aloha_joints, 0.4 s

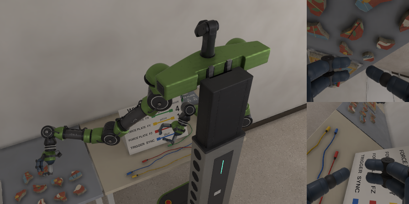R joints -63 -22 133 29 -86 22, 192 162 168, 27 85 -46, 72 14 68, 22, tips 0 -20 130, 12 19 131, -12 19 131. L joints 58 39 58 -50 -101 -38, 307 853 138, -11 58 -81, -97 -25 -5, 23, tips 0 21 130, 12 -19 131, -12 -19 131. Torso joints 631. Base. Camera -890 757 1487, 68 -35 -65, -48 -88 -3
[1.020, 0.675, 1.005, -0.865, -1.768, -0.655, 0.18, 0.000, 0.021, 0.130, 0.012, -0.019, 0.131, -0.012, -0.019, 0.131, -1.105, -0.388, 2.325, 0.504, -1.493, 0.377, 0.17, 0.000, -0.020, 0.130, 0.012, 0.019, 0.131, -0.012, 0.019, 0.131, 0.631, 0.000, 0.000, 0.000]

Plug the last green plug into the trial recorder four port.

[1.059, 0.729, 0.895, -0.830, -1.754, -0.510, 0.18, 0.000, 0.020, 0.130, 0.012, -0.019, 0.131, -0.012, -0.020, 0.131, -1.181, -0.463, 2.281, 0.491, -1.367, 0.269, 0.18, 0.000, -0.020, 0.130, 0.012, 0.019, 0.131, -0.012, 0.019, 0.131, 0.631, 0.000, 0.000, 0.000]
